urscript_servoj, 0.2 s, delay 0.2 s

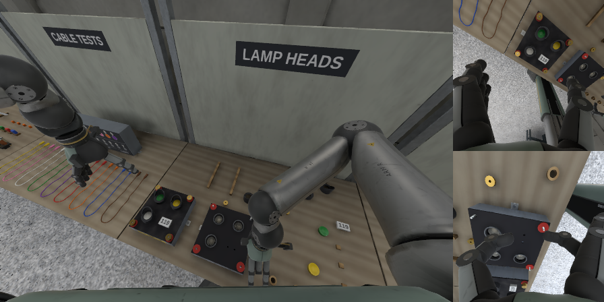R joints 85 19 -118 139 -73 -25 30, 248 -104 155, 0 0 -100, -100 6 0, 44, tips 0 -32 129, 23 101 131, 0 30 130, -23 103 129. L joints 149 63 -142 120 -81 22 -122, 425 380 390, -1 0 -100, 17 -98 0, 126, tips 0 76 145, 23 -74 147, 0 -74 147, -23 -74 147. Torso joints 924. Base. Camera 135 0 801, 69 -1 -73, -1 -100 0
servoj([1.4904, 0.3380, -2.0658, 2.4321, -1.2702, -0.4394, 0.5314]) # right
rq_move(166) # right
set_thumb([0.000, -0.032, 0.129]) # right
set_index([0.023, 0.101, 0.131]) # right
set_middle([0.000, 0.030, 0.130]) # right
set_ring([-0.023, 0.103, 0.129]) # right
servoj([2.5982, 1.0972, -2.4795, 2.1013, -1.4132, 0.3816, -2.1336]) # left
rq_move(0) # left
set_thumb([0.000, 0.076, 0.145]) # left
set_index([0.023, -0.074, 0.147]) # left
set_middle([0.000, -0.074, 0.147]) # left
set_ring([-0.023, -0.074, 0.147]) # left
set_torso([0.924])
set_base([0.000, 0.000, 0.0000])

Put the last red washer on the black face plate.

servoj([1.4907, 0.3335, -2.0649, 2.4318, -1.2720, -0.4385, 0.5362]) # right
set_thumb([0.000, -0.033, 0.129]) # right
set_index([0.023, 0.103, 0.129]) # right
set_ring([-0.023, 0.102, 0.130]) # right
servoj([2.5997, 1.0995, -2.4811, 2.1006, -1.4149, 0.3807, -2.1363]) # left
set_base([0.005, -0.044, 0.1320])
